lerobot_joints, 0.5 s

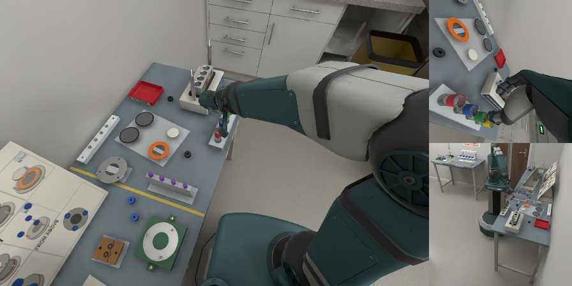R joints -38 5 127 2 -43, 457 298 942, 46 -16 -87, 32 95 0, 44, tips 15 17 124, 23 76 126, 6 77 125. Torso joints 525. Base. Camera 6 190 1462, 51 13 -85, 25 -97 0
{"j1.pos": -38.2, "j2.pos": 5.0, "j3.pos": 127.5, "j4.pos": 1.8, "j5.pos": -42.9, "grip.pos": 46, "thumb_x.pos": 15.0, "thumb_y.pos": 17.3, "thumb_z.pos": 124.4, "index_x.pos": 23.4, "index_y.pos": 75.9, "index_z.pos": 125.6, "middle_x.pos": 6.3, "middle_y.pos": 76.6, "middle_z.pos": 125.3, "t1.pos": 525.3, "forward.pos": 0.0, "left.pos": 0.0, "turn_left.pos": 0.0}

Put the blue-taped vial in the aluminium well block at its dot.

{"j1.pos": -37.3, "j2.pos": 5.7, "j3.pos": 129.4, "j4.pos": -1.6, "j5.pos": -44.2, "grip.pos": 46, "thumb_x.pos": 15.2, "thumb_y.pos": 17.2, "thumb_z.pos": 124.4, "index_x.pos": 23.4, "index_y.pos": 75.8, "index_z.pos": 125.6, "middle_x.pos": 6.3, "middle_y.pos": 76.6, "middle_z.pos": 125.4, "t1.pos": 525.3, "forward.pos": 0.0, "left.pos": 0.0, "turn_left.pos": 0.1}
